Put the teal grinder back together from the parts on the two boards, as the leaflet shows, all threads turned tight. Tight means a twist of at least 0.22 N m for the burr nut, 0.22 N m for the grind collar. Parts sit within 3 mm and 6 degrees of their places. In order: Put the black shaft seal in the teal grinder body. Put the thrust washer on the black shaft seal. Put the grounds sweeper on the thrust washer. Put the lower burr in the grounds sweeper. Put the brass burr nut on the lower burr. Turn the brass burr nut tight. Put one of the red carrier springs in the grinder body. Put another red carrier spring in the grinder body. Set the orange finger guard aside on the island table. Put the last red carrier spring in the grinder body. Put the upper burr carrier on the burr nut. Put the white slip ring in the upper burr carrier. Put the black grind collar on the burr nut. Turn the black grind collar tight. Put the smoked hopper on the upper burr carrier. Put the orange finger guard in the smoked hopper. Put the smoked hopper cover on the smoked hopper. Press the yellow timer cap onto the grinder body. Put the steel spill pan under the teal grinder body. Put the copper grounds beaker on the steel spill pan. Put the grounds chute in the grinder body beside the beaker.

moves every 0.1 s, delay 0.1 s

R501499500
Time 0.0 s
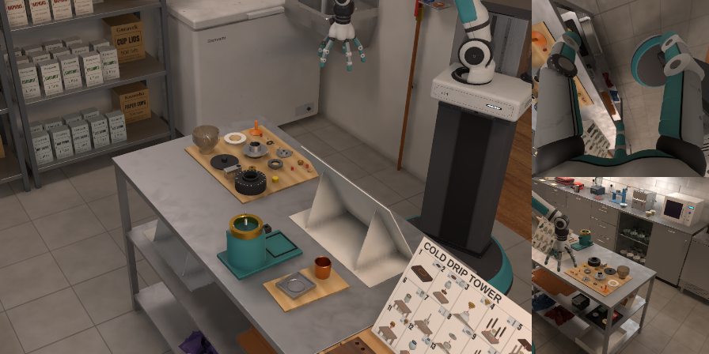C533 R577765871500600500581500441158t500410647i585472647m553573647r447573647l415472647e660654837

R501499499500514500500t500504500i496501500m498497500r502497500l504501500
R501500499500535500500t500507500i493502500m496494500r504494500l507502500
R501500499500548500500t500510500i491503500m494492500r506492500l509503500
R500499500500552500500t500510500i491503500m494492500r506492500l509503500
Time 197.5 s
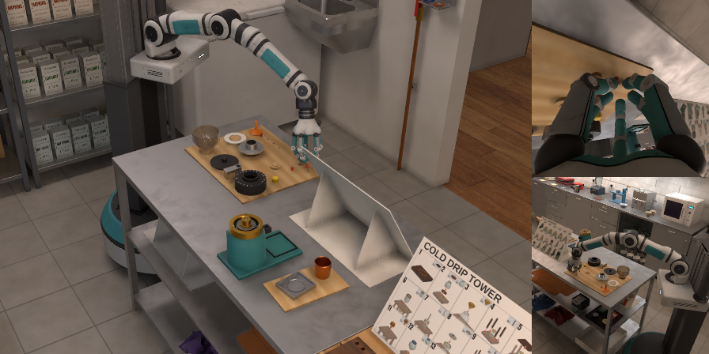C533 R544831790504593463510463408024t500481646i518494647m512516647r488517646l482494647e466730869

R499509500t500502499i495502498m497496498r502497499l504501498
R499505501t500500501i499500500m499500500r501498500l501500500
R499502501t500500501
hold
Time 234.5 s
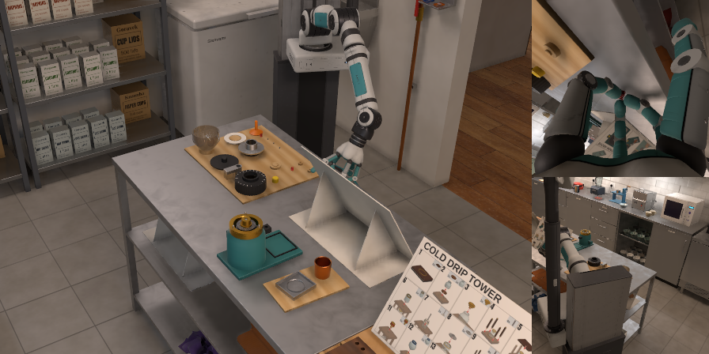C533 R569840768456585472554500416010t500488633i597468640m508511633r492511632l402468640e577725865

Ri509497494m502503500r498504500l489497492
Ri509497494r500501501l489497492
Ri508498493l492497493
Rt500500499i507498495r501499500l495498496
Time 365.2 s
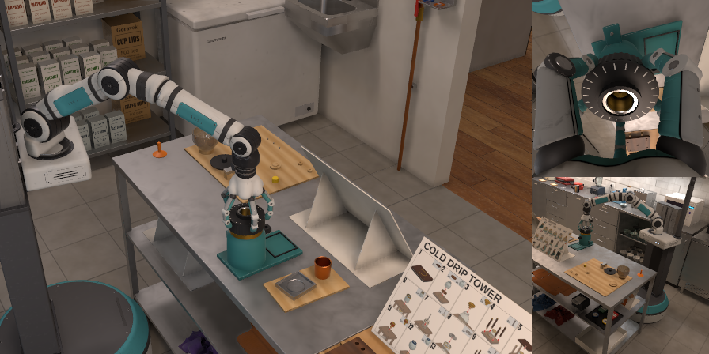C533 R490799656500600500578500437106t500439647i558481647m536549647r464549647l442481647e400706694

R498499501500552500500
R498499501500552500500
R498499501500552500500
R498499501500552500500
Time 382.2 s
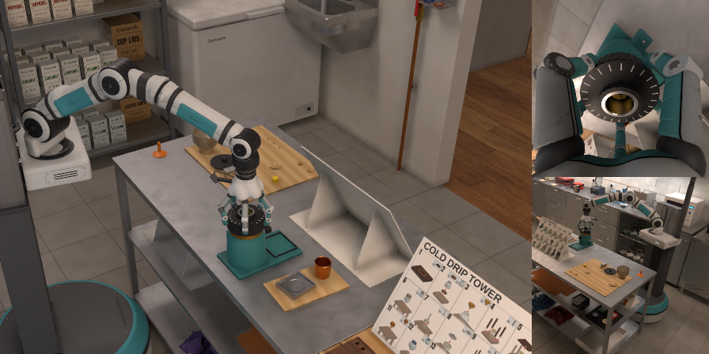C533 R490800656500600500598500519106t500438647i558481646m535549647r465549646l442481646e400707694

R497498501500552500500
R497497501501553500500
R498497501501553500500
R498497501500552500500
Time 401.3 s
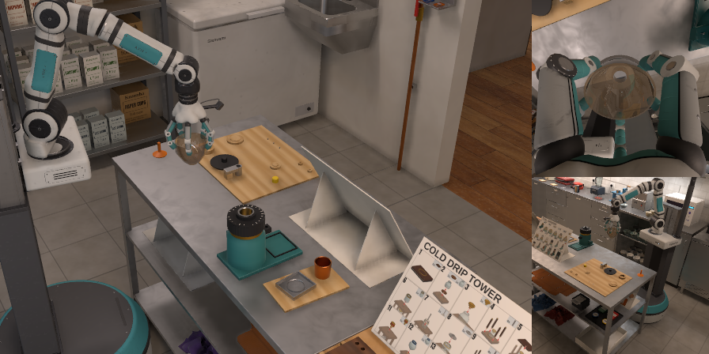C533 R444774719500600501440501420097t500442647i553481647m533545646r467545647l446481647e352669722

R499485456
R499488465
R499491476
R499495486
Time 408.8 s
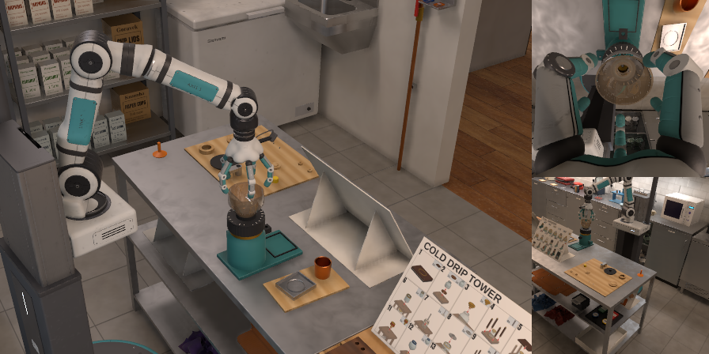C533 R489769658500600500467500406107t500439647i559481647m536549647r464550647l441480647e395669646

R473495548500498500500t500511500i489503500m493491500r507491500l510504500
R469502555500497500500t500511500i489503500m493490500r507491500l511503500
R468507557501496501500t500511500i489504500m493490500r507491500l511503500
R469510557501496501500t500511500i489504500m493490500r507490500l511504500
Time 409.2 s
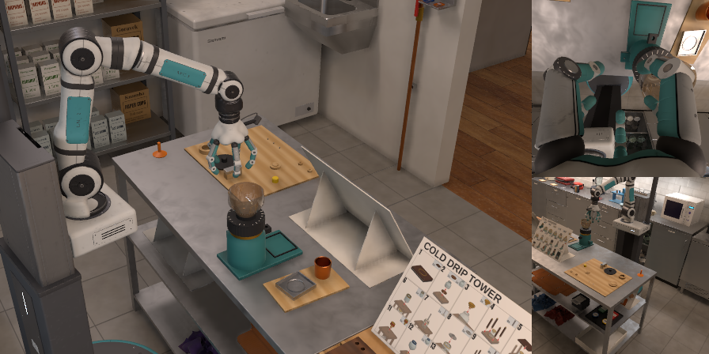C533 R477767680501600499471500404081t500452647i547485647m528539647r471540647l453485647e388667647

R469512557501496500500t500511500i488504500m493490500r507490500l512504500
R469513557501496500500t500511500i488504500m493491500r507490500l512504500
R468515557501495501500t500511500i488504500m493491500r507490500l512504500
R469516557501495501500t500505500i495502500m496495500r504495500l506502500
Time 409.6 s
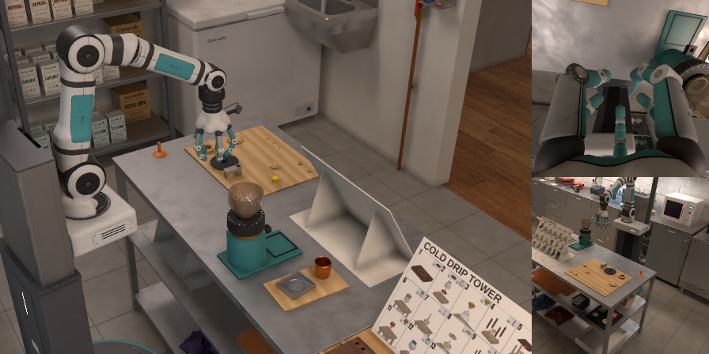C533 R463773705500600499477499403053t500466647i533489647m520528647r479529647l466489647e387667651

R469517556501495500500t500504500i495501500m497496500r503495500l505502500
R469518556501495500500t500504499i494502498m497495498r504495498l506502498
R470518556501494500500t500502500i498501500m499499500r501498500l502501500
R470519556501494501500l501500500
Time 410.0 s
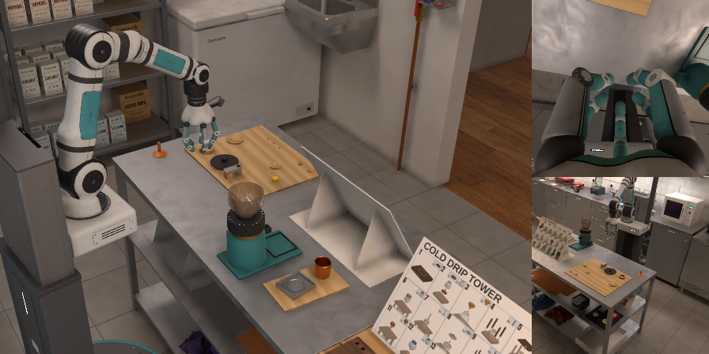C533 R449781730501600499485499401039t500472646i526492646m516522646r484522647l474492646e391669660

R470519556501495501500r499501500
R470520555501495500500
R470521555502494500500
R471521555502495501500
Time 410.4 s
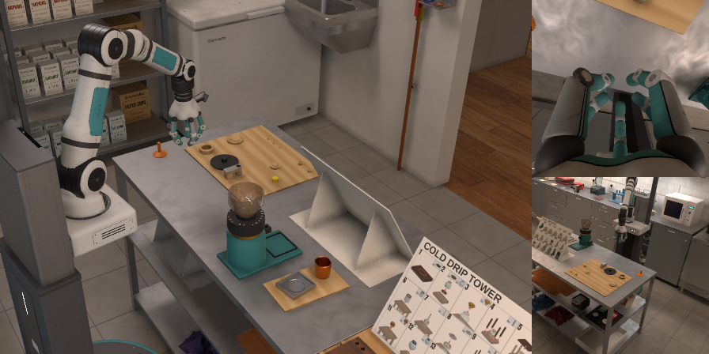C533 R435789755501600499493499400040t500472647i527492647m516523647r483522647l474491647e394674676

R471522555501495501500
R471523555501495500500
R470523555501495500500
R471524554501496500500
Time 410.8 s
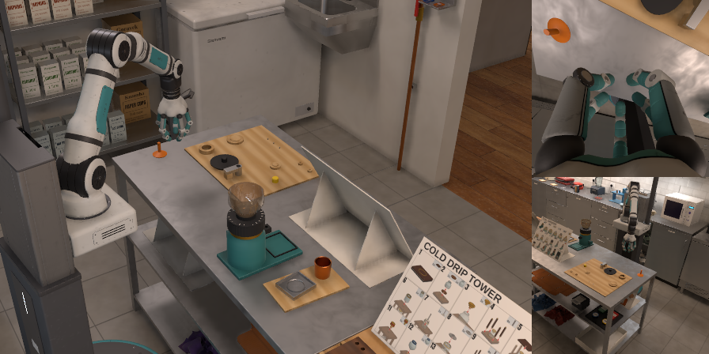C533 R422799780500600499501499400040t500472647i527492647m516523647r483523646l474491647e394684694

R471525554501497500500
R473525551502497500500
R475525546502497500500
R479523539
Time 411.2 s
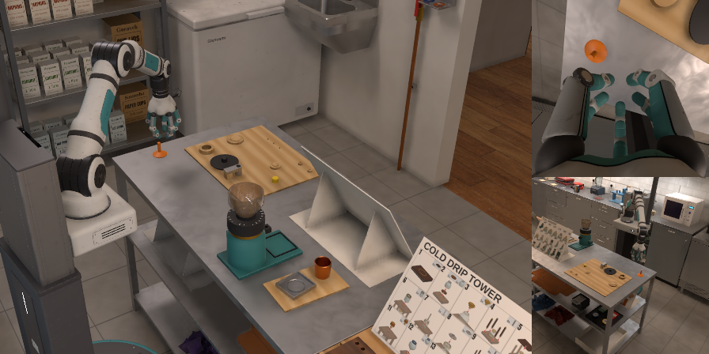C533 R410810803500600499506499400040t500472647i527492647m516523647r483523646l474491647e391700711

R484521530501499501500
R490516520501499501500
R495512511501499500500
R498507505
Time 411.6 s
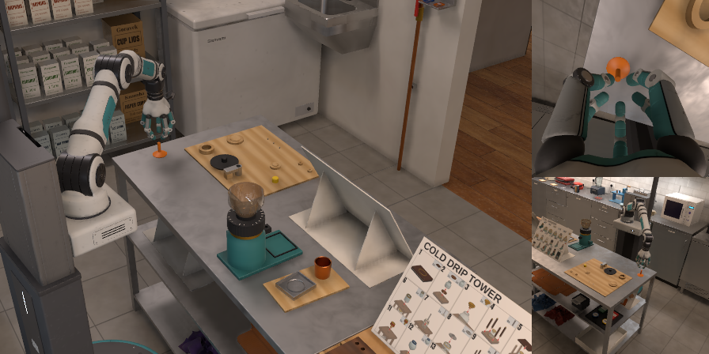C533 R403819815500600499508499400040t500472647i527492647m516523647r483523646l474491647e389715721

hold
hold
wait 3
R500498498
hold
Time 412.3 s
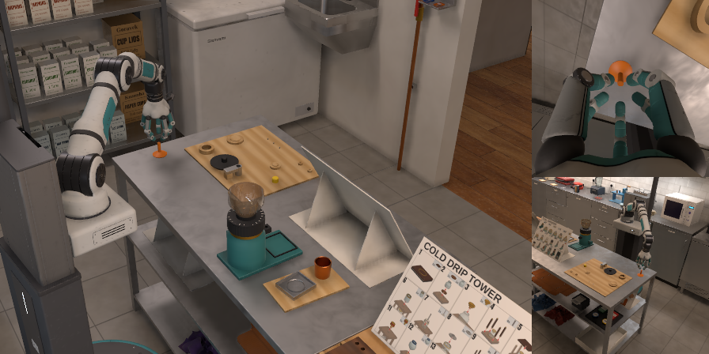C533 R403820816500600500508500400040t500472647i527492647m516523647r483523646l474491647e389717723

R500498498
hold
hold
R500506498t500504500i496501500m498496500r502498500l504501500
R500514498t500505500i495501500m497495500r503496500l505502500
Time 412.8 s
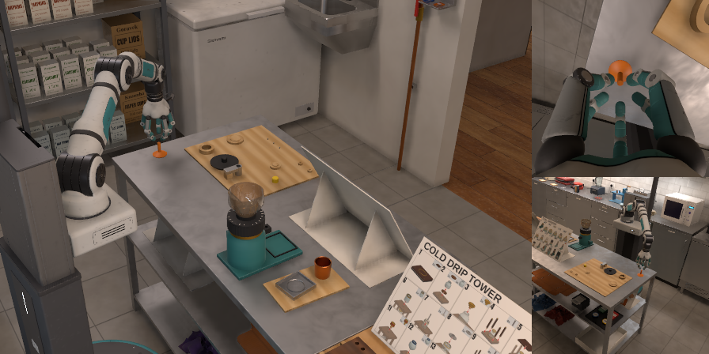C533 R403820815500600500508500400040t500472647i527492647m516523647r483523646l474491647e389716722

R499518498t500505500i494501500m497495500l505502500
R499516499t500504500i496501500r503496500l504501500
R500512499t500503499i495502498m497496498r502497499l504501498
R500508498t500507497i491503495m494492495r505493496l509503495
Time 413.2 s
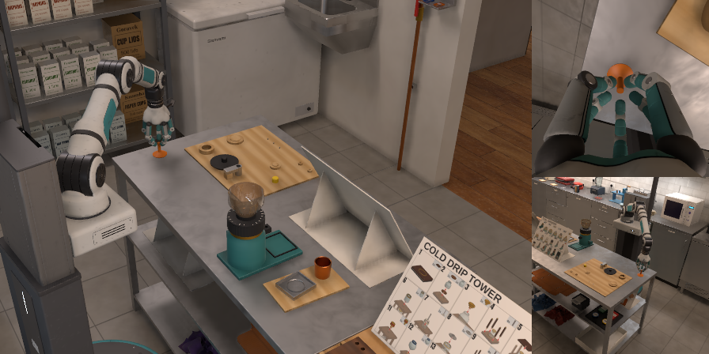C533 R403827815500600500508500400030t500478647i521493647m513518647r486519647l478493647e389720724

Rt500501500i500501500m499500500r501499500l501500500
R500499499t500499501i502499501m501502501
hold
R500499499t500502501i499500501m500499501r500499501l500500501
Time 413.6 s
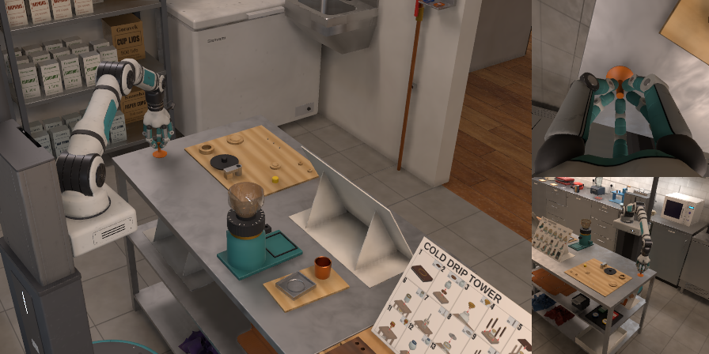C533 R403829815500600500508500400023t500481646i518494646m511515646r489516646l482494646e389721725

Rt500505500i497501500m498497500r502497500l504502500
Rt500505500i496501500m498496500r503496500
Rt500506500i496502500m497496500r503496500l505502500
Rt500505500i496501500m497496500r503496500l505501500
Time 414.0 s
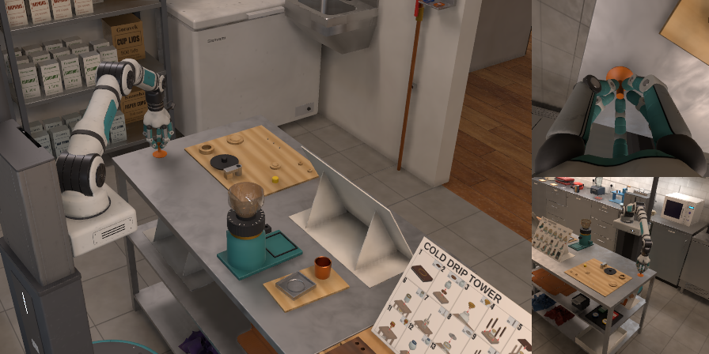C533 R403830815500600500508500400018t500484647i517494646m510514646r489514646l484495647e389721725

Rt500505500i496502500m497496500r503496500l505501500
Rt500506500i495501500m497496500r503496500l505502500
Rt500501500i495501500m499500500r500499500l505502500
Rt500500499i495502500m500500499r500500499l501500499
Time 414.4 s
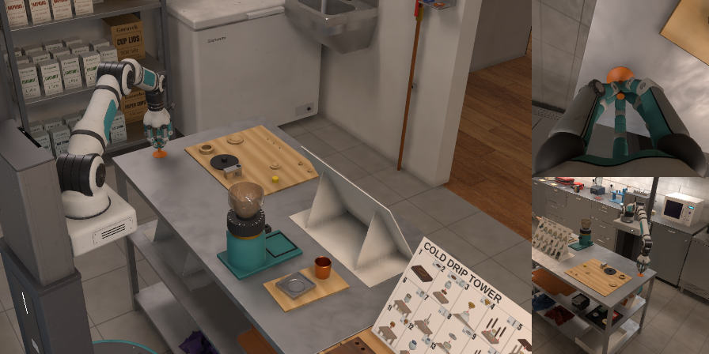C533 R403829815500600500508500400010t500489648i513496647m508511647r492511647l488496647e389721725

Rt500504498i498501499m498497498r502497498l503501498
Rt500509496i493502495m494492495r506492495l509503495
Rt500512494i487504491m491488492r509487492l515504491
Ri488503493m492489493r508489493l513504493
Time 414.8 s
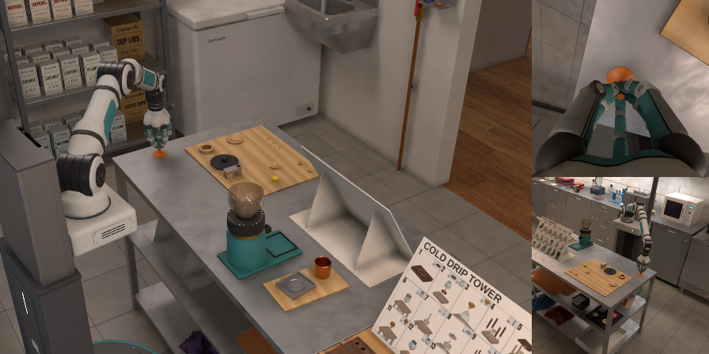C533 R403829815500600500508500400009t500489647i511497647m508511647r492511647l489497647e389721725

Rt500510495
hold
Rm492489493r508489493l513503493
hold
R500495498t500511494i488503493m491488492r509489492l514503492
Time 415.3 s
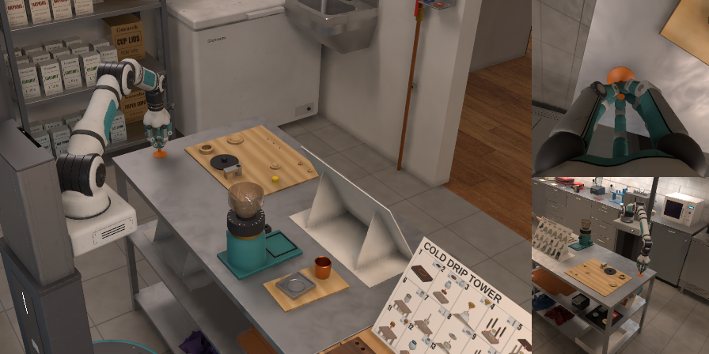C533 R403829815500600500508500400008t500490648i511497647m508510647r493510647l489497647e389721725

R500490498r509488492
R501483496t500512493i487503492
R504477490l514504491
R511471479m491487491r509488491l515504491
